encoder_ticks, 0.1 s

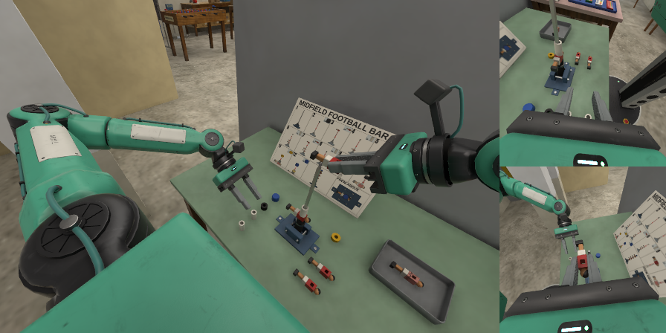R joints 133 24 -118 122 134 -12 165, 433 109 355, 7 81 -59, 100 -8 1, 18. L joints 91 91 -110 127 134 -52 99, 375 279 142, -2 -81 -58, -100 3 0, 38. Torso joints 532. Base. Camera 115 57 608, 54 48 -69, 66 -75 0
3564,2320,711,3439,3577,1911,3927,18,3082,3079,798,3494,3575,1458,3173,38,532,0,0,2048

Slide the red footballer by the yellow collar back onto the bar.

3562,2321,711,3438,3577,1910,3926,14,3044,3118,775,3480,3575,1444,3093,38,532,0,0,2048
